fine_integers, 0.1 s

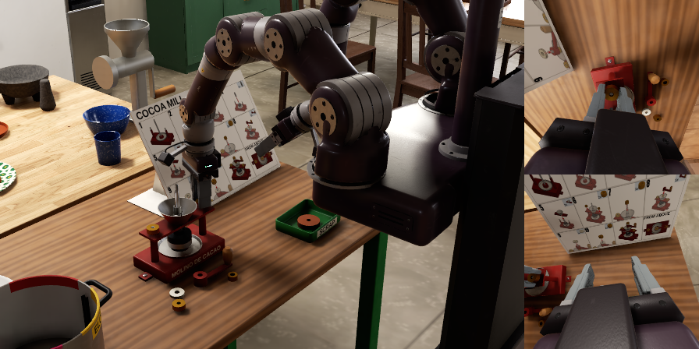R 508 -168 1047, 71 3 -70, 4 -100 -1, 70. L 527 60 984, 1 -1 -100, -93 38 -1, 25. Base. Camera -499 1088 1786, 57 -69 -45, -77 -64 0
50827,-16838,104651,-28772,-533,-12085,7001,52738,6040,98408,17508,-26048,214,2492,0,0,0

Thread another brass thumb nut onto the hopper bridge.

50841,-16829,104643,-28778,-538,-12083,7001,52760,6203,98219,10900,-29481,171,1494,26,26,1
